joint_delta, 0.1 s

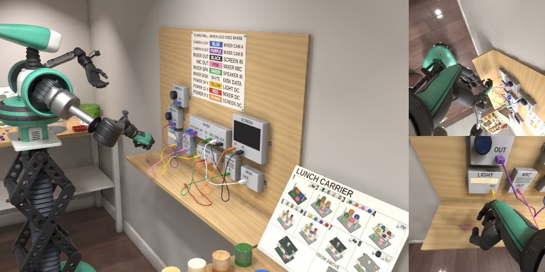R joints 50 46 -78 113 15 -57 112, 485 -52 97, 18 51 -84, 94 -34 0, 9, tips 18 30 106, 18 65 108, 6 43 74, -10 40 66, -21 39 60. L joints -21 84 44 120 117 -75 134, 406 253 408, 35 -91 -21, -10 -25 96, 20, tips 15 -29 124, 21 -64 125, 4 -65 125, -12 -65 122, -28 -67 109. Torso joints 389. Base. Camera -301 -1935 737, 50 82 -28, 85 -52 1

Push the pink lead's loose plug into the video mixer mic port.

R508460476420520592422501t500499500i500500500m500500500l500500500 L500500500500501500500501t500500500i500500500m500500500r500500500l500500500
